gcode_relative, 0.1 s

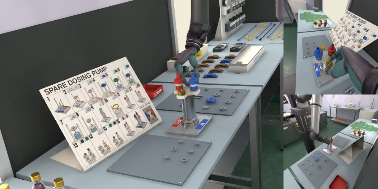R 489 -46 964, -35 31 -88, 66 75 0, 14, tips 16 26 124, 15 66 126, 7 44 65, -10 41 58, -22 41 52. Base. Camera -12 1119 1369, 50 -80 -32, -86 -49 -13

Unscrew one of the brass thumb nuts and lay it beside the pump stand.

G91 G1 X-0.2 Y0.5 Z0.1 A-0.1 B0.0 C-12.1 S19.2
